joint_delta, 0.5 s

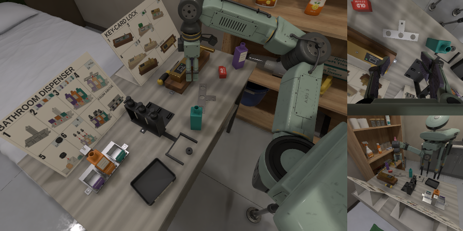R joints 64 109 -69 97 113 -107 -11, 684 -90 984, -1 0 -100, -78 63 1, 74. Torso joints 566. Base. Camera 258 271 1509, 48 -28 -83, -61 -79 -9

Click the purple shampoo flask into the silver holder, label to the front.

R580500465393459494198500 T501 B500500500
